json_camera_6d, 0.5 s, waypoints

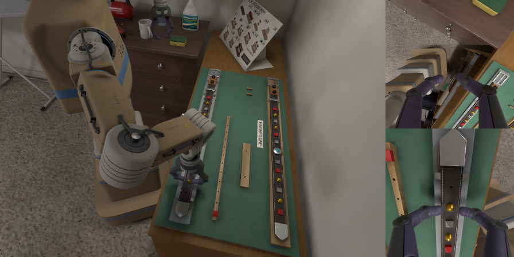R -14 187 785, -4 65 76, -98 -18 10, 28, tips 0 -21 130, 0 23 131. L -151 -457 1098, -5 65 76, 95 -21 24, 25, tips 0 21 146, 0 -20 147. Base. Camera 757, 4 -65 -76
{"right": {"position": [-0.014, 0.187, 0.785], "rotation": [-0.205, 0.741, -0.640, -0.978, -0.182, 0.102], "gripper": 0.028, "thumb": [0.000, -0.021, 0.130], "index": [0.000, 0.023, 0.131]}, "left": {"position": [-0.151, -0.457, 1.098], "rotation": [-0.314, -0.732, 0.605, 0.948, -0.211, 0.237], "gripper": 0.025, "thumb": [0.000, 0.021, 0.146], "index": [0.000, -0.020, 0.147]}, "base": [0.000, 0.000, 0.000]}

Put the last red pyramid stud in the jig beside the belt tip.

{"right": {"position": [0.037, 0.228, 0.737], "rotation": [-0.205, 0.740, -0.641, -0.978, -0.183, 0.102], "gripper": 0.025, "thumb": [0.000, -0.021, 0.130], "index": [0.000, 0.021, 0.131]}, "left": {"position": [-0.151, -0.457, 1.098], "rotation": [-0.314, -0.731, 0.606, 0.948, -0.211, 0.237], "gripper": 0.025, "thumb": [0.000, 0.021, 0.146], "index": [0.000, -0.020, 0.147]}, "base": [0.000, 0.000, 0.000]}
